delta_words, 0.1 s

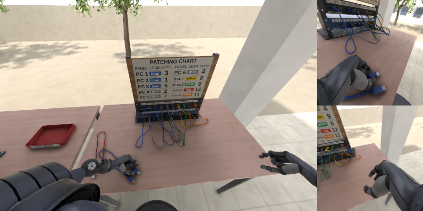R 446 477 174, -57 77 30, 47 0 88, 17, tips 15 24 124, 15 70 125, 6 43 74, -10 40 66, -21 39 60. L -133 659 197, 62 72 -31, -44 0 -90, 4, tips 15 -33 123, 16 -61 124, 7 -44 63, -9 -41 57, -21 -40 52. Base. Head 20 42. Camera 1472, 0 67 74, 100 0 0

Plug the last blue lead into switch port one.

R right 0 close 1t500500500i500500500m500500500r500500500l500500500 L left 1 up 12 away 1 close 4t500496499i500504499m500499500r499499499l500500500 B500500500
